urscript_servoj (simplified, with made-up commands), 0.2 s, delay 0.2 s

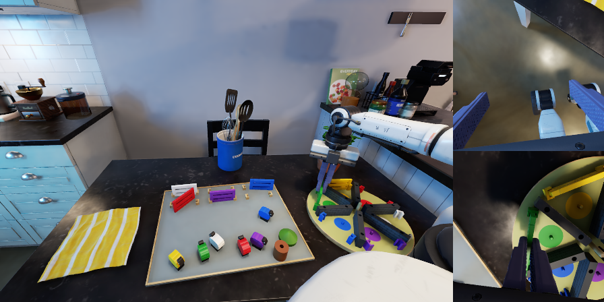R joints 87 102 -91 85 -86 88 52, 277 -640 78, -3 7 -100, -94 -34 0, 6. L joints 104 48 -87 115 104 -98 67, 396 194 200, 0 0 -100, 0 -100 0, 128. Torso joints 303. Base. Head -42 31. Camera 137 -60 525, 64 -57 -51, -67 -74 0
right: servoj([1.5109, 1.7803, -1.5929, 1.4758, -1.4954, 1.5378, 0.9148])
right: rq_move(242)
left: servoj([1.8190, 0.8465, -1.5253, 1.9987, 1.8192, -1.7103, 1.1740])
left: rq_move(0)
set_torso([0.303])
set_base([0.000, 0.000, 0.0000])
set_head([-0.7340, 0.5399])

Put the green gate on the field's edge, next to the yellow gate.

right: servoj([1.4765, 1.8214, -1.6371, 1.5821, -1.5510, 1.4116, 0.9813])
right: rq_move(254)
set_base([0.000, 0.000, -0.0001])
